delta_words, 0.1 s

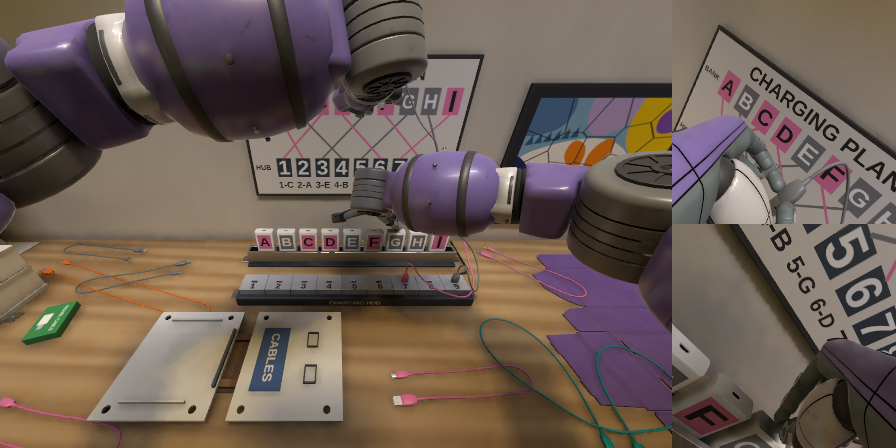R 146 329 497, 44 89 14, 13 -22 97, 0, tips 8 48 121, 17 59 126, 6 45 63, -10 43 56. L 81 46 452, 61 42 67, 74 0 -67, 4, tips 18 -33 106, 18 -59 107, 6 -45 63, -10 -43 56. Base. Head 0 33. Camera 442, 0 54 84, 100 0 0

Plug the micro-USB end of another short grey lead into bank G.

R up 1 near 1 tipnear 2 ccw 3t509512496i502480492m500500501r500500501 L right 0 close 4t501491496i502509495m500500500r500500500 B500500500
